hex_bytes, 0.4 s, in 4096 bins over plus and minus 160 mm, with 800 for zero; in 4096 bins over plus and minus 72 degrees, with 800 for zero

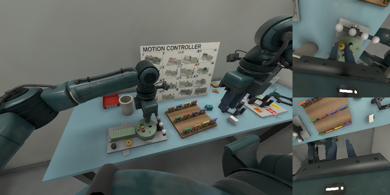R 277 241 244, 1 100 -1, 97 -1 23, 28. L 1 345 275, 0 100 0, 30 0 -95, 20. Base. Head -19 40. Camera 415, 0 64 76, 100 0 0

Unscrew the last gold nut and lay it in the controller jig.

800800800800800800BE18008008008018012C1FF1800800800800800
